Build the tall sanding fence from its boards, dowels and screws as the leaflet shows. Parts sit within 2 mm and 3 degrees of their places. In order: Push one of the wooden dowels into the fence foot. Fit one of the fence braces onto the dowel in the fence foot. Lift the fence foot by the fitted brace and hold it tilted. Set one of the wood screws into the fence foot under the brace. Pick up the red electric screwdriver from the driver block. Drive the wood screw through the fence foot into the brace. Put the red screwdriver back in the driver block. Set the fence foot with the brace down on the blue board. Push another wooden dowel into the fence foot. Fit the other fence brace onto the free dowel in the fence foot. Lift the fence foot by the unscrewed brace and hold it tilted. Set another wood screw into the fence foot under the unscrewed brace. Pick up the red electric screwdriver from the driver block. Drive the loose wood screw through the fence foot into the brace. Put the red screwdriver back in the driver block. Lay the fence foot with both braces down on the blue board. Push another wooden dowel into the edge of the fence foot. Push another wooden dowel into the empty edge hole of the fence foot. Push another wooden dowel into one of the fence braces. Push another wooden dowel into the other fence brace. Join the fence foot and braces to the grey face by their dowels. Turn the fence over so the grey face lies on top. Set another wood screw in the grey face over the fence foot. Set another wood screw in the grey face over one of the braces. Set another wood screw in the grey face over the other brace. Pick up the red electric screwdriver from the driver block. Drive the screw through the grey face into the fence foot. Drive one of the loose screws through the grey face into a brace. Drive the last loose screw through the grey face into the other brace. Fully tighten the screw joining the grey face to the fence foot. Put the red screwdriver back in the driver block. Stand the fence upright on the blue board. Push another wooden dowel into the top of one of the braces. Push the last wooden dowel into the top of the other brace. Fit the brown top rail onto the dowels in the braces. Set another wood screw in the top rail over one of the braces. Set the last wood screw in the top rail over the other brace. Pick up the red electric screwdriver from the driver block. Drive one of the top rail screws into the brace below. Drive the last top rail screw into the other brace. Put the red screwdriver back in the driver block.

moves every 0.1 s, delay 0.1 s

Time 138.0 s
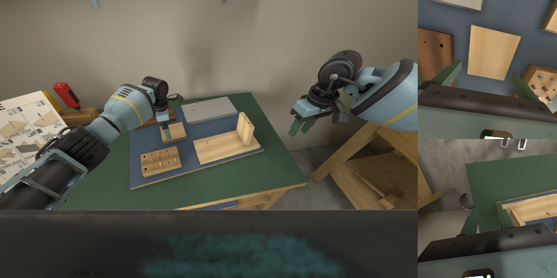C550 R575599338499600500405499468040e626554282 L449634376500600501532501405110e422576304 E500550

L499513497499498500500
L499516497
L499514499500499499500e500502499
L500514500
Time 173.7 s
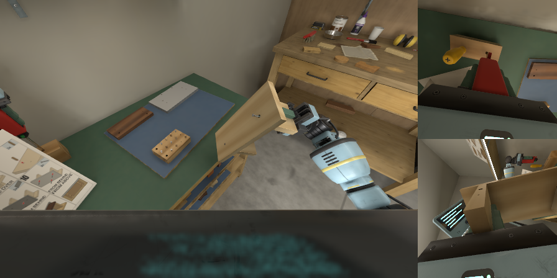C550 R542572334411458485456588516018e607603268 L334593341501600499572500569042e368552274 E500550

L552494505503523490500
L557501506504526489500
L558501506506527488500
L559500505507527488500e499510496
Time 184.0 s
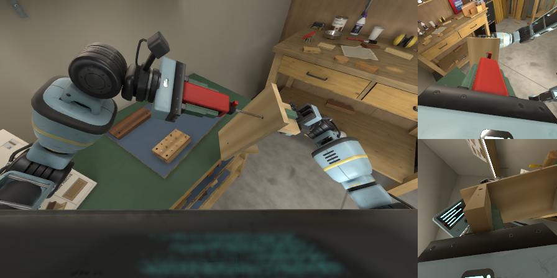C550 R545573335410459484457589517018e607602268 L503555323589543516497540408042e401582293 E500550

L511507501
L511507501
L511507501
L511507501
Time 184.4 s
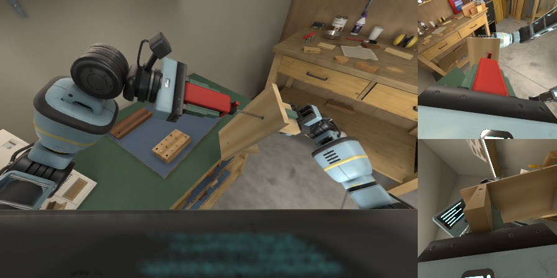C550 R545574335410459484457588517018e607602268 L503555323589543516497539408042e402582293 E500550

L512507501
L512507502
L512507502
L512507501
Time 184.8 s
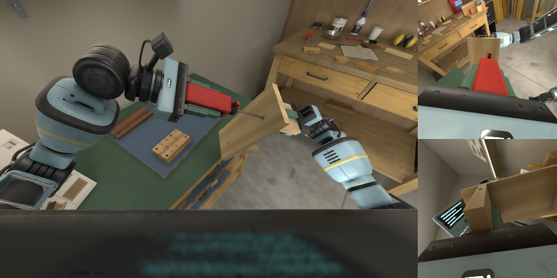C550 R545574335410459484457588517018e607602268 L504555323589543516497539408042e402582293 E500550

L512507501
L512507501
L513508502
hold
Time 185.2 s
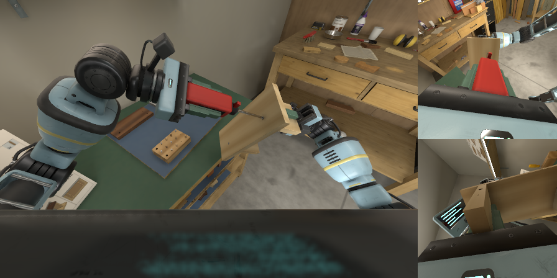C550 R545574335410459484457588517018e607602268 L504555323589543516497539408042e402582294 E500550

L513508502
L513507501
L513507501
hold
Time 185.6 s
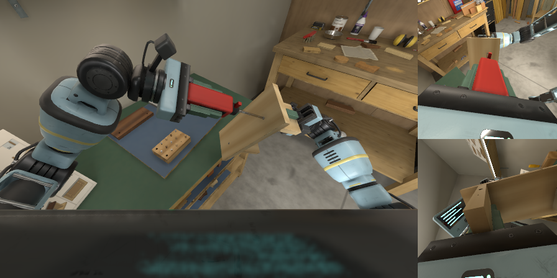C550 R545574335410459484457588517018e607602268 L505556323589543515497539408042e403582294 E500550

hold
hold
hold
hold
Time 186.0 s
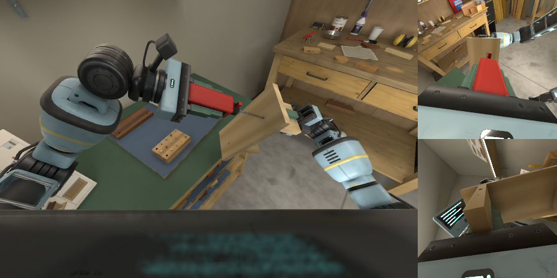C550 R545574335410459484457588518018e607602268 L505556323589543516497539408042e403582294 E500550

hold
hold
hold
L502502499
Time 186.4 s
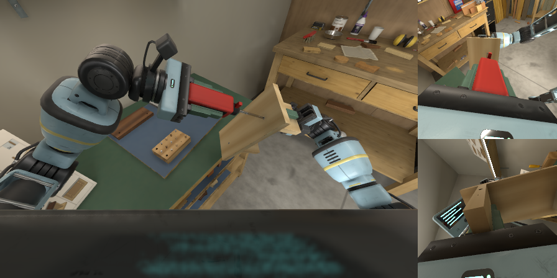C550 R545574335410459484457588518018e607602268 L505556323589543516497539408042e403582294 E500550

L491497498
L481492496
L473491497502500501500
L467498505503501501500
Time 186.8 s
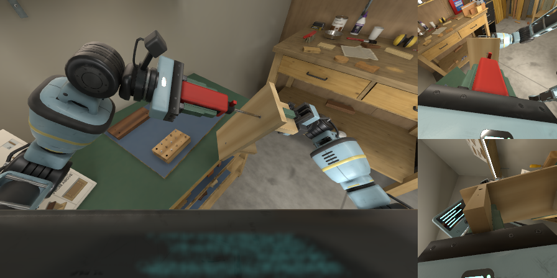C550 R542572334410459485456588516018e607603268 L501554322589543516497540408042e399582292 E500550

L467508516505502499500
L470521526505502498500
L472529530
L466530527493497501500
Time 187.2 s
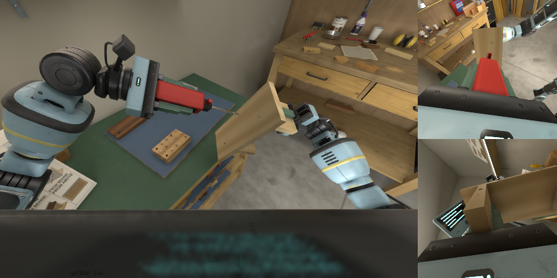C550 R542572334411458485456588516018e606603268 L487558328589542517495546411042e390584285 E500550

L457525521484492504500
L450518515477488507500
L447515511472485509500
L447512508471482509500
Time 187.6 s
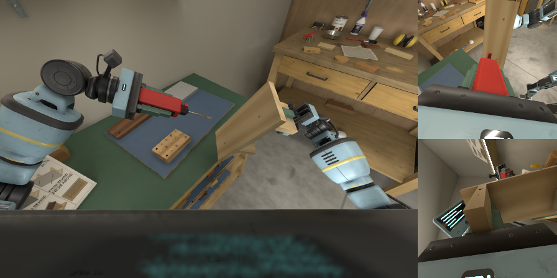C550 R542572334411458485456588516018e606603268 L469569337586549516502526404042e383583278 E500550

L448511507472480509500
L448510507473479509500
L447510507474478510500
L447510506475477510500
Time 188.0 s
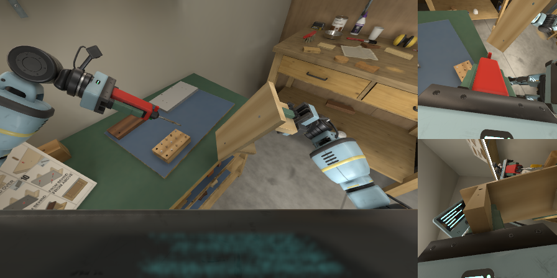C550 R542572334411458485456588516018e606603268 L446574341574566514530487405042e374574274 E500550

L447509506477476510500
L447509506478475510500
L446509507479474510500
L445508506481473510500
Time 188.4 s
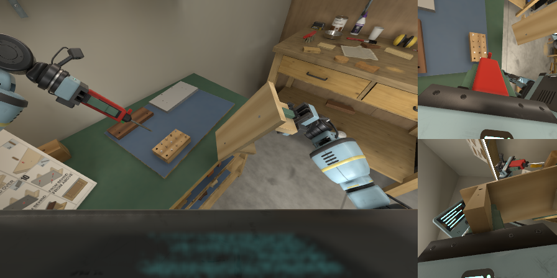C550 R542572334411458485456588516018e606603268 L423578343558580511563463432042e369567272 E500550

L444507504483472511500
L443506502484473511500
L442505500486473511500
L442503499488474510500
